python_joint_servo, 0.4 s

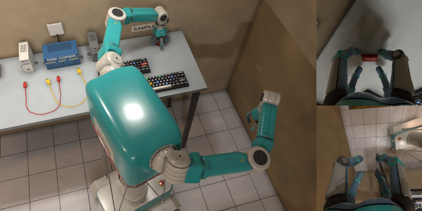R joints 74 39 -56 72 -103 98 107, 565 -211 934, 1 0 -100, -45 89 -1, 44, tips 0 -29 123, 29 0 124, 0 29 123, -29 0 123. L joints 58 77 -70 69 -84 73 -12, 481 559 845, 1 -1 -100, 97 -26 1, 54, tips 0 34 123, 34 0 123, 0 -34 123, -33 0 123. Torso joints 427. Base. Camera -267 -586 2194, 31 46 -83, 86 -50 5
right.servo_j([1.295, 0.683, -0.971, 1.250, -1.795, 1.706, 1.866])
right.gripper.move(0.044)
right.move_thumb(0.000, -0.029, 0.123)
right.move_index(0.029, 0.000, 0.124)
right.move_middle(0.000, 0.029, 0.123)
right.move_ring(-0.029, 0.000, 0.123)
left.servo_j([1.008, 1.345, -1.224, 1.210, -1.461, 1.269, -0.201])
left.gripper.move(0.054)
left.move_thumb(0.000, 0.034, 0.123)
left.move_index(0.034, 0.000, 0.123)
left.move_middle(0.000, -0.034, 0.123)
left.move_ring(-0.033, 0.000, 0.123)
torso.move(0.427)
base.move(0.000, 0.000, 0.000)

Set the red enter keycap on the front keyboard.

right.servo_j([1.296, 0.681, -0.972, 1.246, -1.795, 1.706, 1.865])
right.move_thumb(0.000, -0.028, 0.123)
right.move_middle(0.000, 0.028, 0.123)
left.servo_j([0.989, 1.319, -1.228, 1.182, -1.467, 1.243, -0.210])
left.move_thumb(0.000, 0.033, 0.123)
left.move_ring(-0.034, 0.000, 0.123)
